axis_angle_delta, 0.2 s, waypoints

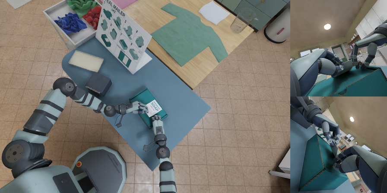R 593 39 944, 30 50 -81, 42 69 59, 3, tips 13 32 104, 18 47 105, 3 47 105, -10 48 102. L 582 101 968, 59 -63 -50, -64 0 -77, 0, tips 12 -36 104, 19 -44 105, 4 -44 105, -8 -36 47. Base. Camera 412 -31 1814, 25 23 -94, 79 -61 6

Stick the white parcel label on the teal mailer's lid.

right position: 0.0 -0.1 -0.4; rotation: -0.74 0.67 -0.03 0.3; gripper: 1.0; thumb: -0.1 -0.8 0.2; index: 0.0 0.0 0.0; middle: 0.0 0.0 0.0; ring: 0.0 0.0 0.0
left position: -0.4 0.1 -1.4; thumb: -0.2 -1.2 -0.5; index: -0.1 0.7 -0.3; middle: 0.0 0.7 -0.4; ring: 0.0 0.0 0.0
base: 0.0 0.0 0.0
